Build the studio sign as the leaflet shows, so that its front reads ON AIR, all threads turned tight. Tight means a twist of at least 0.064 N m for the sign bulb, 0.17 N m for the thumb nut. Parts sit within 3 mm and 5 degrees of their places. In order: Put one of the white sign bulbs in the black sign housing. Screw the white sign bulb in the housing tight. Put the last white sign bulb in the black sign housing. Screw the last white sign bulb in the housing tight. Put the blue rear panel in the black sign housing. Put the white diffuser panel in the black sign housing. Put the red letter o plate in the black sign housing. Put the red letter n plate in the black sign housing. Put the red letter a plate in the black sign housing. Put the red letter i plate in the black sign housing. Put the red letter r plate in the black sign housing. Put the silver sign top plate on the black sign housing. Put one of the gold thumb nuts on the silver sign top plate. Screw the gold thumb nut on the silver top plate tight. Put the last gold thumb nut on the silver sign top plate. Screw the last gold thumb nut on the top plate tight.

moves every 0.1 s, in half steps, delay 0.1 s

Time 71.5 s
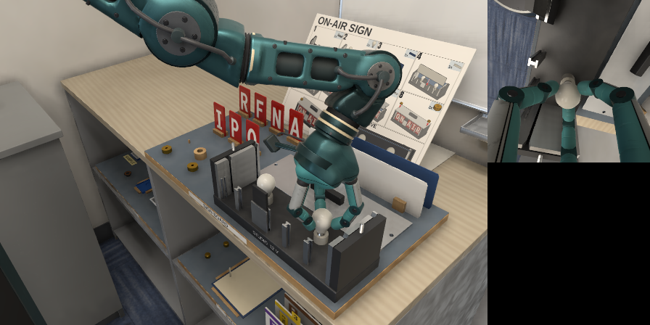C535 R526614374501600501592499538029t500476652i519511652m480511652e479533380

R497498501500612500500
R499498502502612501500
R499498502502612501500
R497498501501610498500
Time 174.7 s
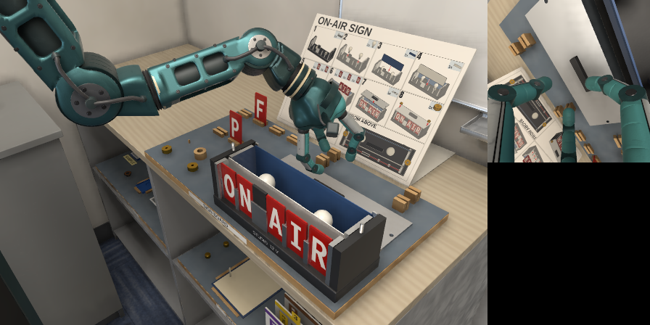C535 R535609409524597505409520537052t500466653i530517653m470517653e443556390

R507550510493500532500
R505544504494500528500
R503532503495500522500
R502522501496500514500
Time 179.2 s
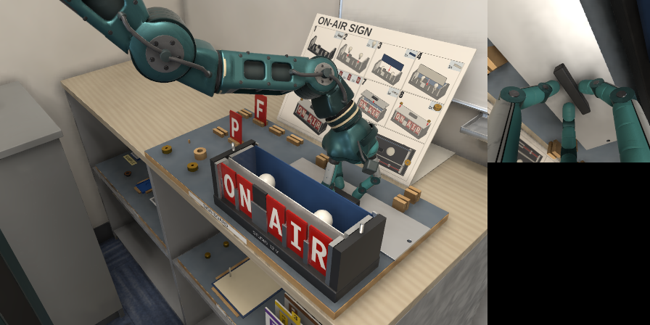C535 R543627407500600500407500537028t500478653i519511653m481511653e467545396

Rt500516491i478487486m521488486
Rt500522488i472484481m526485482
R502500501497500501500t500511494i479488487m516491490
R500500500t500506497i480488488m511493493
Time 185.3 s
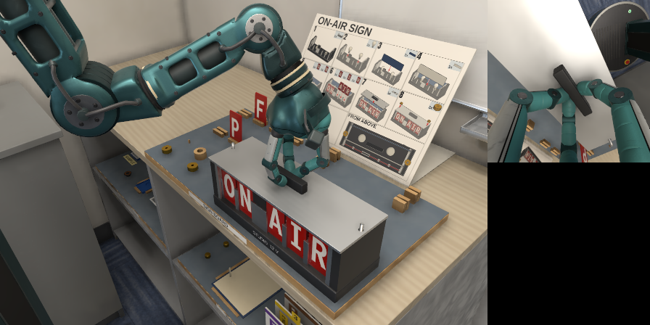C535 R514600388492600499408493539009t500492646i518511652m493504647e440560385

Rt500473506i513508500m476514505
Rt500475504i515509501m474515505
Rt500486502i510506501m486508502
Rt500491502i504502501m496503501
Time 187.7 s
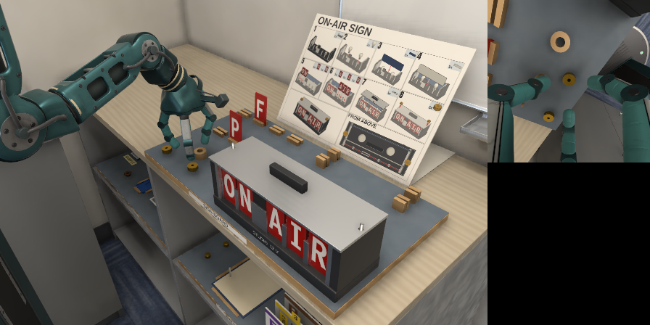C535 R463618440498600498422497438057t500463653i532518653m468518653e413562375

hold
hold
R500500500
hold
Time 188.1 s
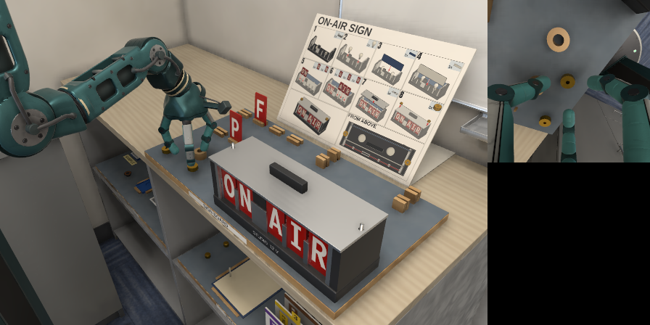C535 R463620440496600496422495438057t500463653i532518653m468518653e414563377

R504500502 B499500500
R507500503 B497500500
R507500503 B495500500
R505500502 B495500500
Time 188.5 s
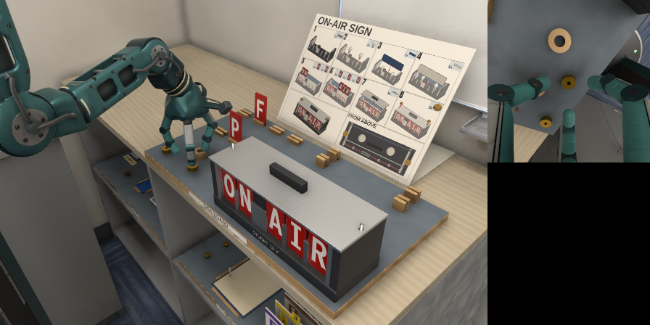C535 R463620440496600496422494438057t500463653i532518653m468518653e414563377

hold
hold
hold
R504520502t500502500i499499500m501499500
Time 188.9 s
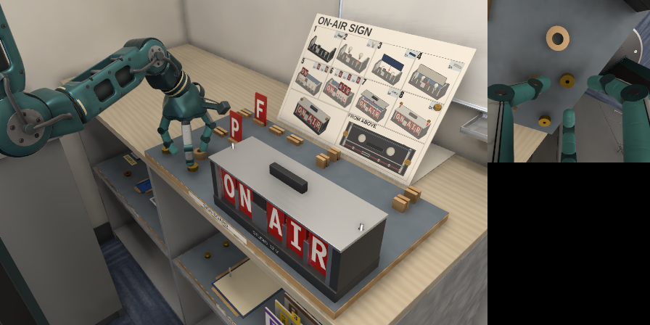C535 R463620440496600496422495438057t500463653i532518653m468518653e413563377

R502538501t500507500i494496500m506496500
R498542499t500512500i489494500m511494500
R498534499t500512500i489494500m511494500
R500520500t500513500i489494500m511494500
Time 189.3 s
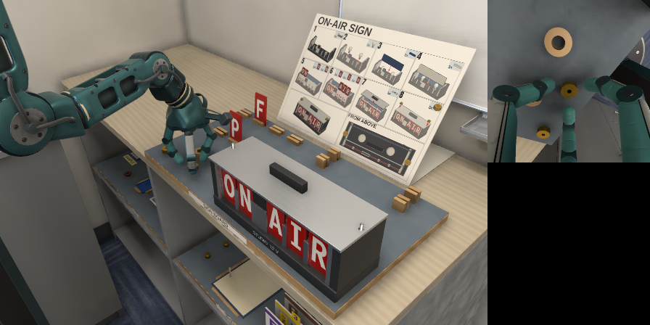C535 R463627440496600496422494438040t500472653i525515653m475514653e414563377

Rt500503499i496498499m504498499
Rt500508496i489494495m511494495
Rt500514494i482490491m518490491
R498500499t500518492i479488488m521488488
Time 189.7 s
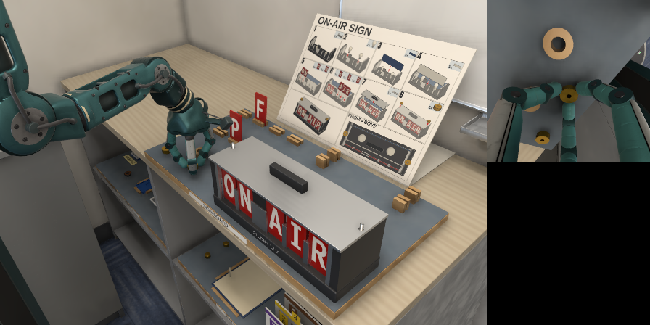C535 R463629440496600496422495438019t500482651i516509651m485509651e414563378

Rt500516493
hold
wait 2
Rm518490490
hold
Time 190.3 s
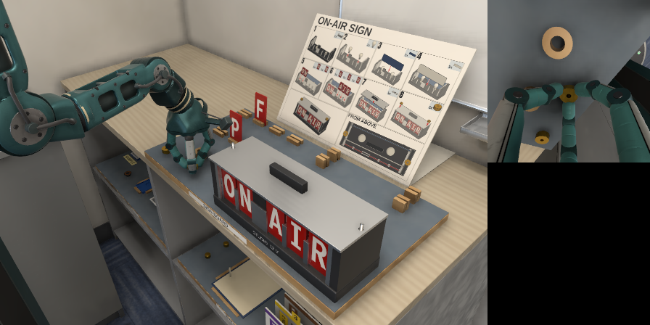C535 R463629440496600496422495438018t500483651i515509651m486508651e414563378

hold
R501480498501500498500
R502456496504500495500
R505434489510504491500
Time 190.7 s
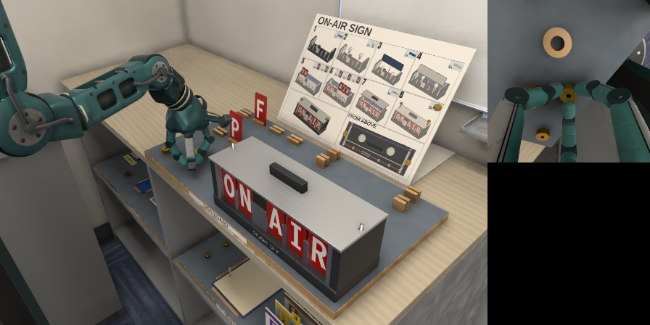C535 R463624440498600498422497438018t500483651i515509651m486508651e413563376

R512420477515506487500i482489490m517490490
R525416463516512483500
R537420451516516483500
R545428441514520482500
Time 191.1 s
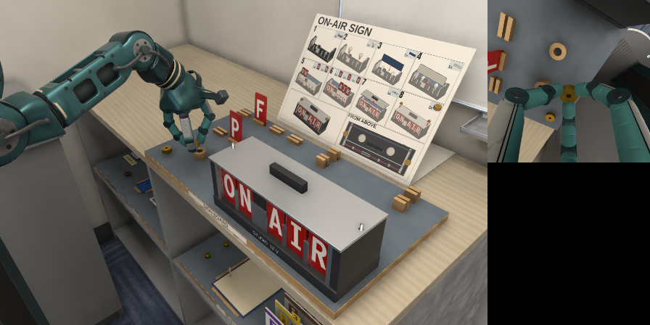C535 R468607433509599509418513445018t500483651i515509651m485508651e405561369

R552438436512526483500
R558448432507530488500
R562454429503532493500
R566462429500534496500t500514493i483490490m516491491
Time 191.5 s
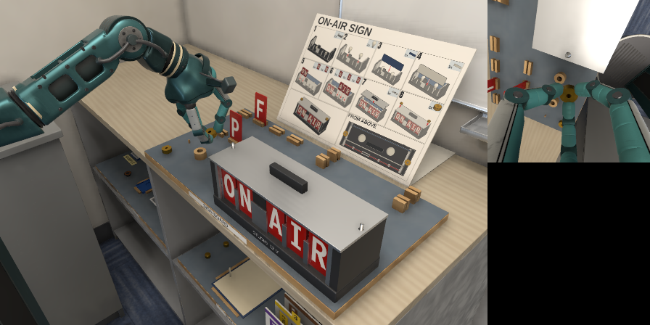C535 R481595418521597513410524465018t500483651i515509651m485508651e399561370

R569468428499534497500
R570472426498536499500
R568476425498536499500
R569480423499536497500
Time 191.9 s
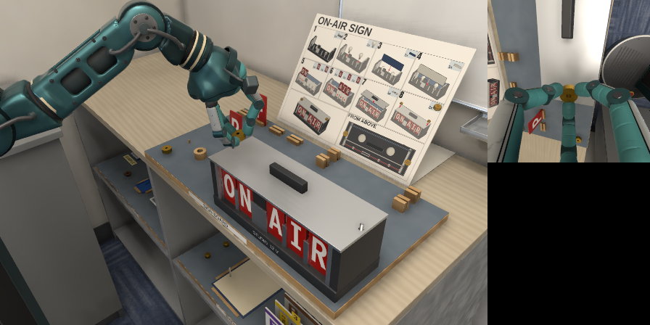C535 R494589404524597508404525486018t500483651i515509651m485508651e404562375

R569482423501536498500
R570484424500534500500
R573490423499532502500
R575492424500530509500
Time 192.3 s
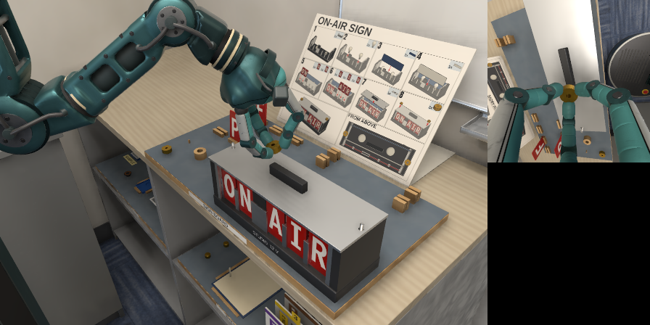C535 R511585385525597501404525514018t500483651i515509651m485508651e420563380

R573496423502528516500
R575498424500524520500
R575502424500518524500
R569508428502512525500
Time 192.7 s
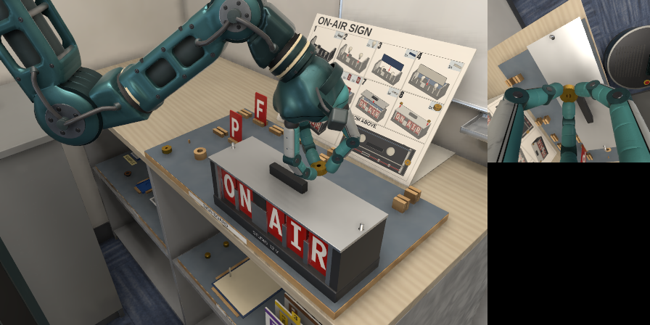C535 R526585368510599500406510532018t500483651i515509651m485508651e444558378

R560516437503508523500
R543520458501506518500
R526520476501502512500
R509514489
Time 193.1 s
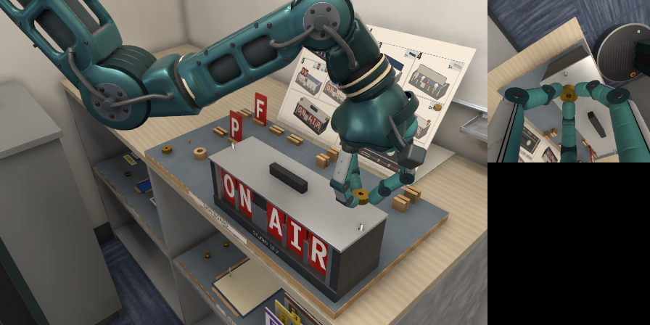C535 R535589358496600501407496536018t500483651i515509651m485508651e458551374

R501504498499500502500
hold
hold
R500510500501500492500
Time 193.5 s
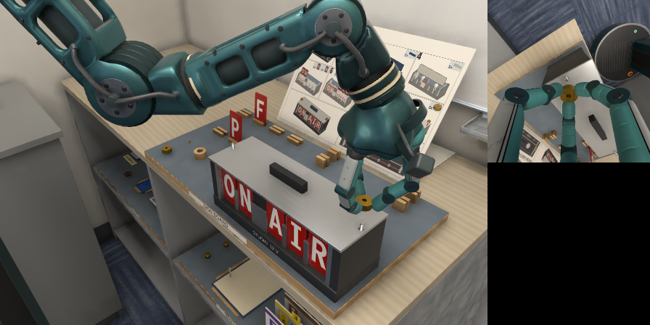C535 R536590357494600501407494536018t500483651i515509651m485508651e460550373

R503520499501500487500
R500530500502500490500
R500534500501500494500
R498530499
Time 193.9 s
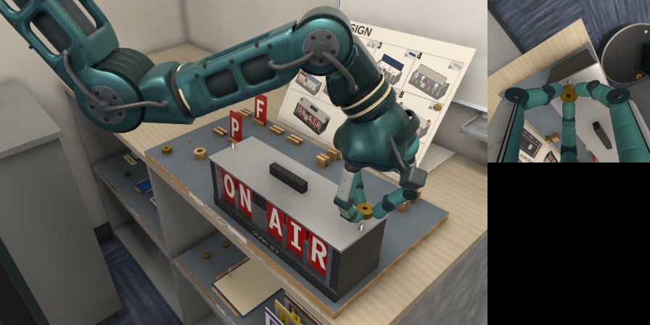C535 R536596357501600503407500536018t500483651i515509651m485508651e455552373

R500518500
R500508500
hold
hold
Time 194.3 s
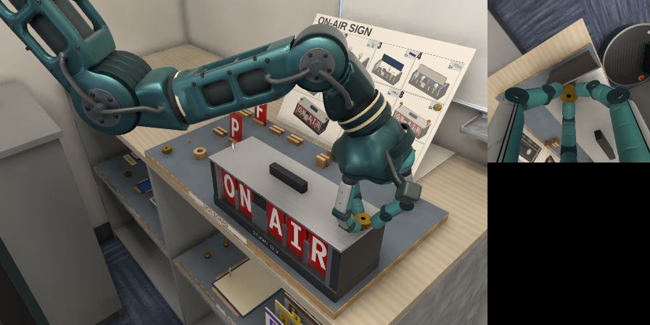C535 R536598357502600502407501536018t500483651i515509651m485508651e455553373

hold
R500504500i484489490
R500508500500504500500i484489490
R500506500500524500500i484489490
R501502503500546500500i484489490
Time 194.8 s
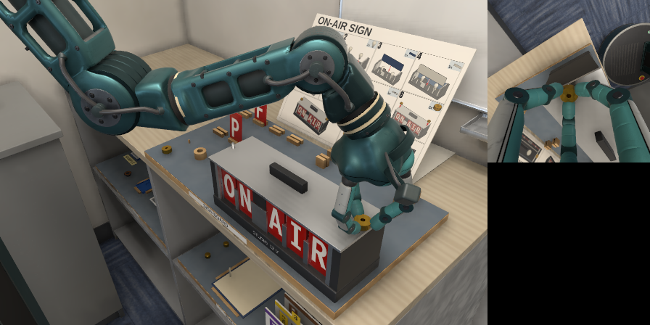C535 R536599357502600502407501537018t500483651i515509651m485508651e455553373

R501502503502572501500i484489490
R501502503502590501500t500515493i484489490
R501502503500598500500i484489490
R500502504500600500500i484489490
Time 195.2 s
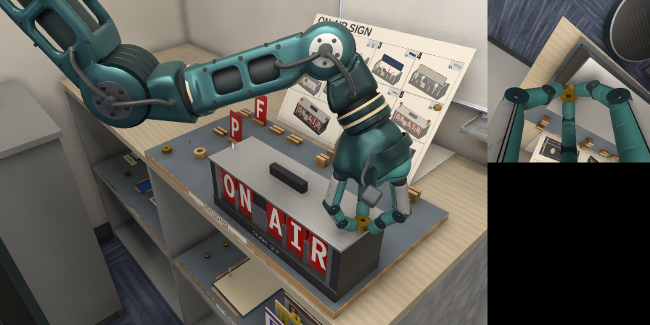C535 R536599357503600502443500582018t500483651i515509651m485508651e460550377

R500502504500600500500i484489490
R501502503499600502500i484489490
R501502503501600503500i484489491
R501502503502600501500i484489491
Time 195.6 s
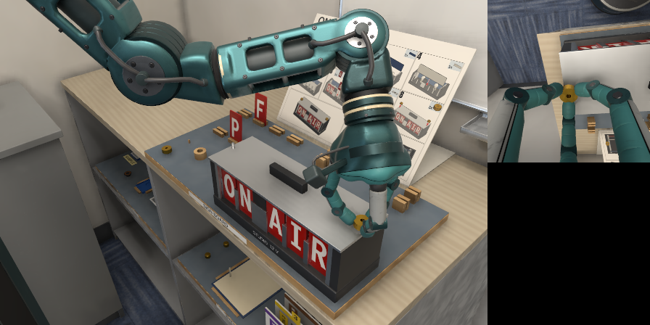C535 R536599357504600499514501599018t500482651i515509651m485508651e472541378

R501502503502600501500i484489491
R500502504502596501500i484489491
R501502503502580501500i485489491m515491492
R501502503502560501500i485489491
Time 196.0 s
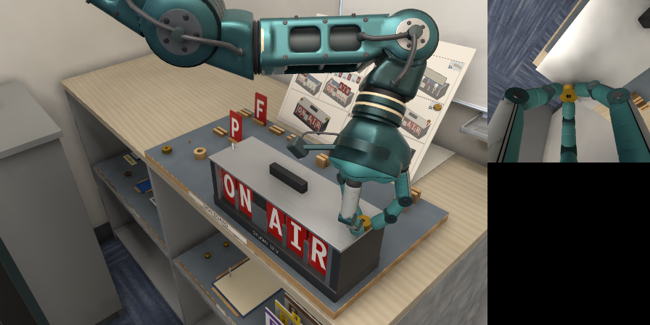C535 R536599357503600497575500566018t500482651i515509651m485508651e485527375

R500502504502534501500i485489491
R500502504502512501500i485489492
Ri485489492
Rt500514493i485489492
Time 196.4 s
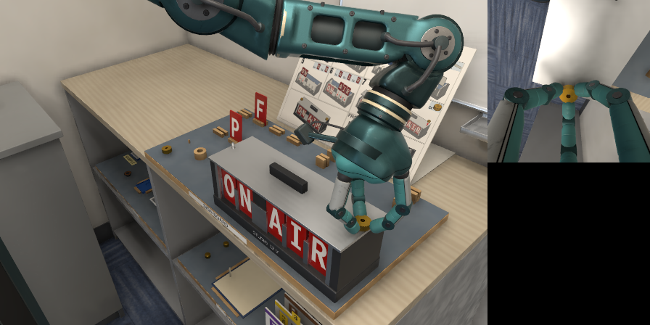C535 R536599356502600496588500548018t500482651i515509651m485509651e488522373

Rt500511495i489492494m512493494
R500502504502498501500t500504498i496497498m504498498
R500502504502492501500t500499500i501500500m499500500
R501502503502474501500t500499500i501501500
R501502503502452501500t500498500i502501500m499501500
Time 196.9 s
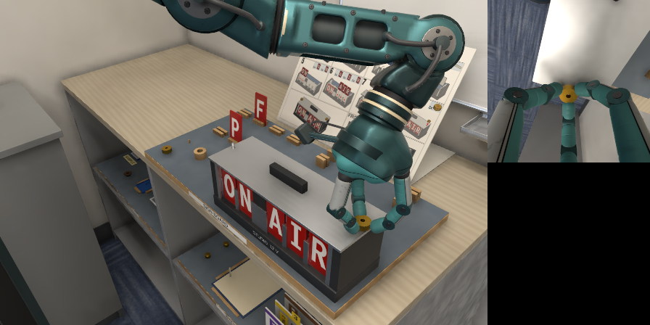C535 R536599357501600497587500550020t500481652i516509652m484509652e488522373

R501502503502426501500i502501500m498501500
R500502500502408501500
R499500497501402503500t500500499
R499500497501400503500
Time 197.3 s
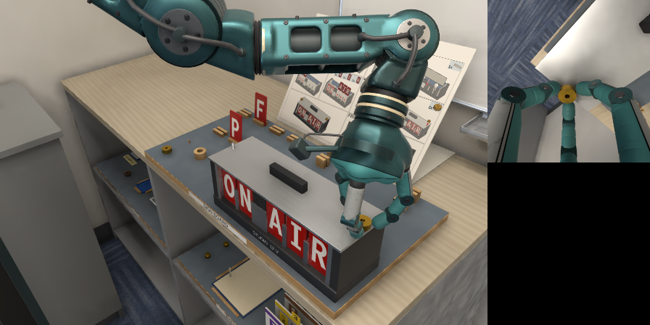C535 R537600357502600500543500590025t500478652i518510652m482510652e476537377

R499500497499400502500
R498500499499400502500i501500500m499501500
R498500499500400500500t500500501
R498502499500400500500
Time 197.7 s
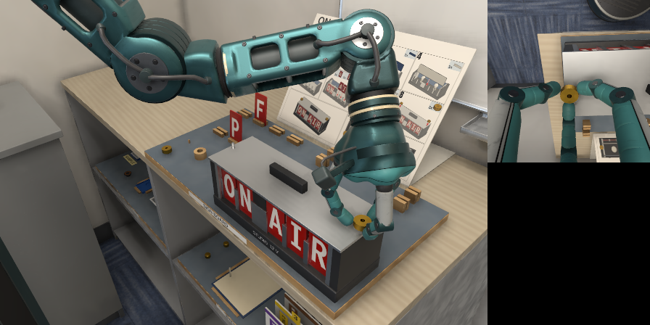C535 R537599357500600500470500595026t500478651i519511652m482511652e464547377

R498502499500400500500t500499500i501501500m499501500
R501500498499402497500t500498500
R501498498499418497500i501501501m499501501
R498500499500440500500t500499501
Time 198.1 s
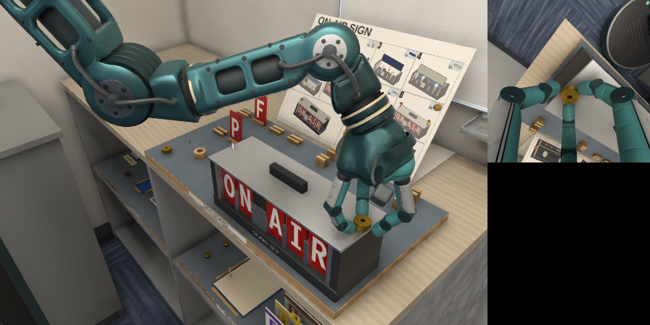C535 R537600356501600500414501551029t500477652i520511652m481511652e456552374

R500500500500468500500
R500500500500488500500
R500500500500498500500
hold
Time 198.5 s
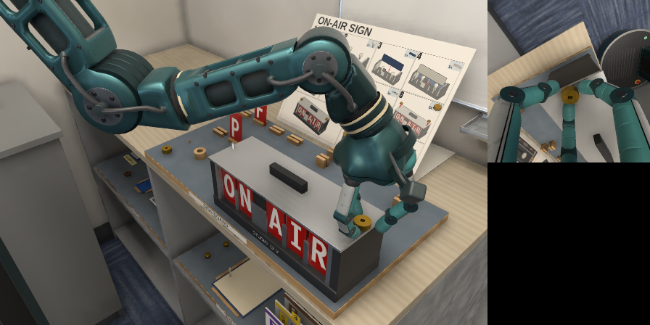C535 R537599357500600500405500532030t500476653i520512653m480512653e455553373

Rt500503500i497498500m503498500
R498500499500502500500t500505500i495497500m505497500
R498500499500504500500t500501499i499499499m501499499
R498500499500506500500t500505498i494497497m506496497
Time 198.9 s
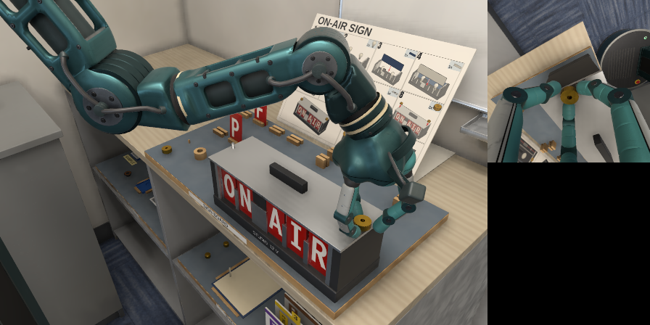C535 R536599356501600500406501533024t500480652i517510653m482510653e455553373

R500500500500510500500t500508497i490494495m511494495
R500500500500530500500t500512495i485491492m516491492
R500500500500554500500t500507497i490494495m511493494
R500500500501582503500
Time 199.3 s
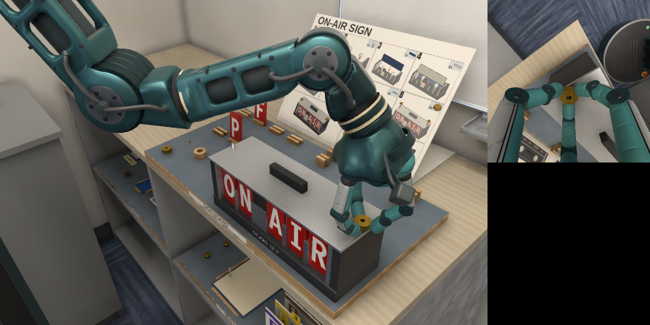C535 R536600356501600500416501554019t500483651i515509651m484509652e456552375

R500500500501604503500m510494495
R500500500500614500500t500507497i490494495m511494495
R500500500498616499500t500508497i488493494m513493494
R502500501500616500500t500509496i486492493m514492493
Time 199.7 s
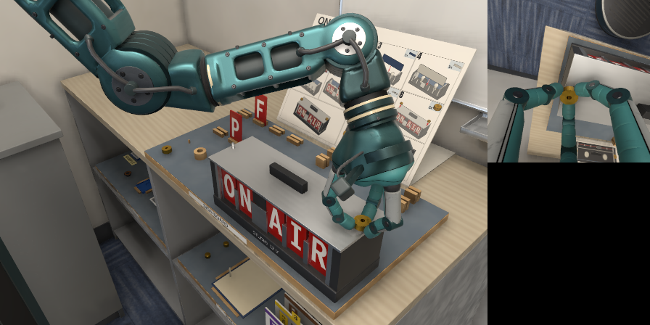C535 R536600356500600500481500598019t500483651i515509651m484509652e467546377

R502500501500616500500t500510496m515491492
R502500501500616500500m514492492
R502500501500612500500t500509496
R502500501500594500500i487493493m513493493
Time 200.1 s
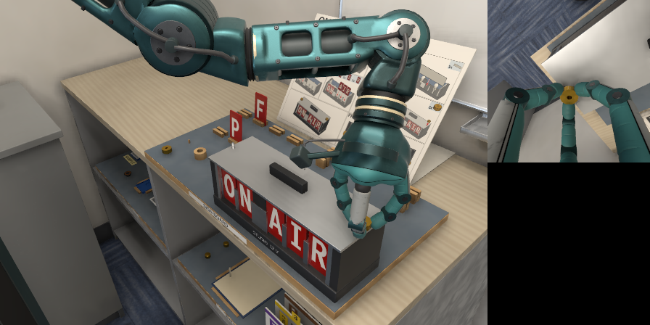C535 R536600356501600500562500579019t500483651i515509651m485509652e482531375

R503500499502570501500t500508496i488493494m512493494
R503498499502538501500m512494494
Rm512494494
R503500499501502498500t500506497i490494495m510495495
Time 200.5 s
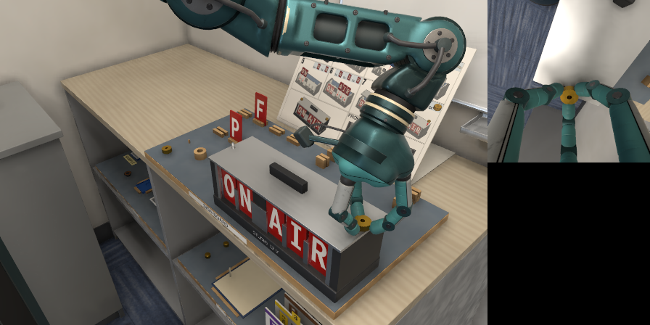C535 R536600356499600499584501555019t500483651i516509652m484509652e489520373

Rt500505498i491495496m508496496
Rt500506497i490494495m510495495
Rt500505498i492495496m508496496
R502500501500498500500t500502499i497498499m503499499
R502500501500492500500t500499500i501500500m499500500
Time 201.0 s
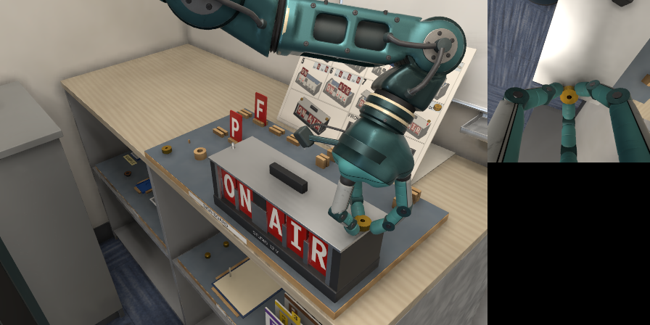C535 R536600356500600499584500555020t500482652i516509652m484509652e489520373

R502500501501470498500t500499500i501501500m499501500
R502500501501444498500t500498500i502501500m498501500
R500502500500416500500t500498500
R500502500500396500500i501501500m498501500
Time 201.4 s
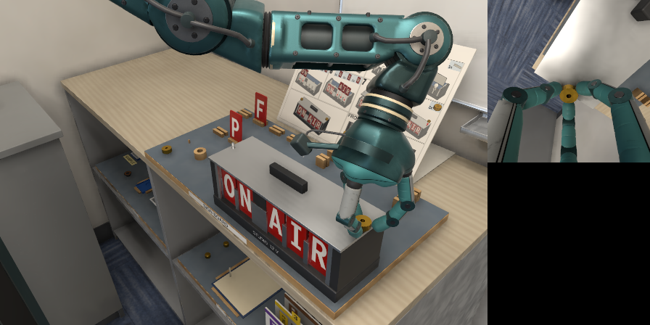C535 R537600356501600500556499583025t500479652i518511652m482510652e481532375

R497502501500386500500
R496500500500384500500i500500499
R496500498498384499500t500499500i501501500m499501500
R498500499498384499500t500498500
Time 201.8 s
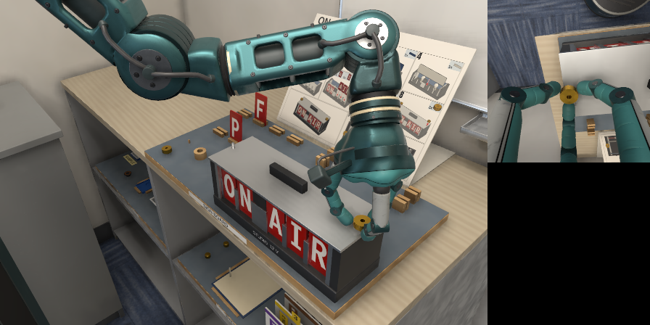C535 R536600357500600501485499599026t500479652i519511652m481511652e470543377

R500500500500384500500m498501500
R500500500500388500500
R501500498499406497500
R501498498499430497500i501501500
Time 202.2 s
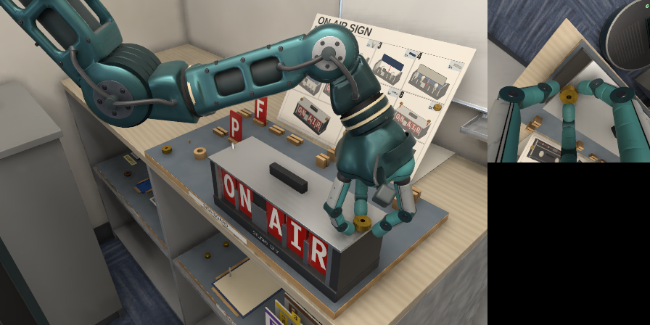C535 R536600357500600500413500549030t500477652i520511652m479512652e456552374

R499500497500460500500
hold
R500500500
hold
